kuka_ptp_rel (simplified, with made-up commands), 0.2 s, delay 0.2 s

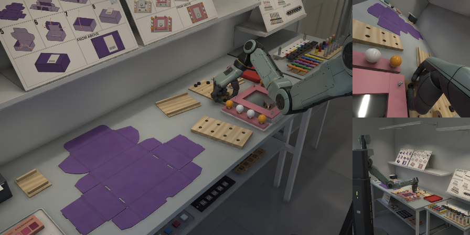R joints 69 38 68 39 -103 -81, 411 -513 805, 2 1 -100, 93 37 2, 13, tips 22 34 129, 23 79 130, 8 53 90, -13 48 80. Torso joints 561. Base. Camera 459 813 1623, 11 -82 -57, -99 -12 -2

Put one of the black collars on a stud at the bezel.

GRIP(6.0)
SET_index({index_x 1.0, index_y -1.3, index_z 0.0})
